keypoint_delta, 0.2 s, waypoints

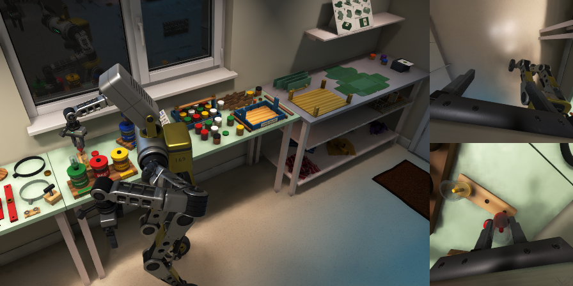R -756 1207 1500, 0 100 0, -98 0 20, 34. L -338 972 733, 0 100 0, -24 0 97, 110. Base. Camera 1307, 1 62 79, 100 -1 0

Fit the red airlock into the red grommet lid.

R526467473468499508532499491 L500500500 B500500500
